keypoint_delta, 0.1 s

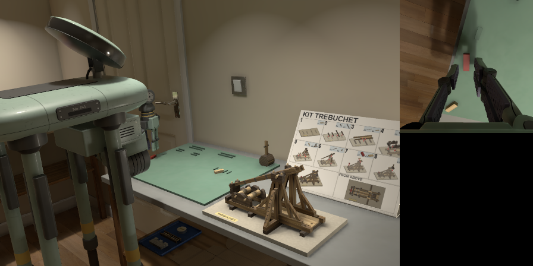R -280 565 1795, 0 100 0, 88 0 -48, 28. Base. Camera 1454, -2 28 96, 100 8 0

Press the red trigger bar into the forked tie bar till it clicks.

R501516499499500501499500501 B500500500
